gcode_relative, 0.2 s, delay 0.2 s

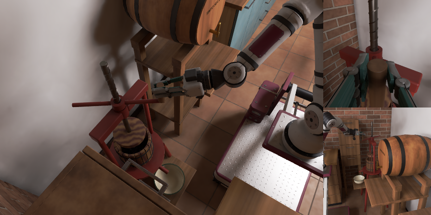R 560 -523 1162, 51 -82 -26, -85 -53 0, 25. Camera 934 -220 1785, -42 -34 -84, -56 83 -6

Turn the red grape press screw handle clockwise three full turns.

G91 G1 X44.7 Y4.5 Z0.1 A0.0 B-0.1 C-2.1 S20.4
